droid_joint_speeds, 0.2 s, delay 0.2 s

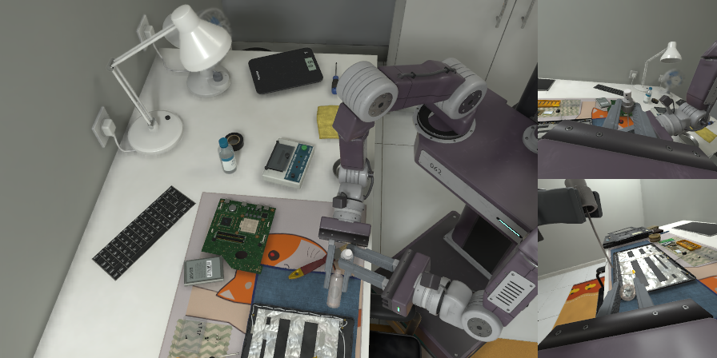R joints 6 55 130 136 72 -4, 506 -66 85, 72 59 -37, 64 -77 0, 28. L joints 1 43 116 105 73 21, 487 -54 219, 34 -92 -18, -94 -35 0, 25. Torso joints 581. Camera 810 236 1109, -29 -50 -82, -80 59 -8

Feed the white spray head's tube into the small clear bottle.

[0.00, 0.00, 0.00, 0.00, 0.00, 0.00, 0.80, 0.30, -0.03, 0.07, -0.28, 0.11, -0.03, 0.87, 0.000]
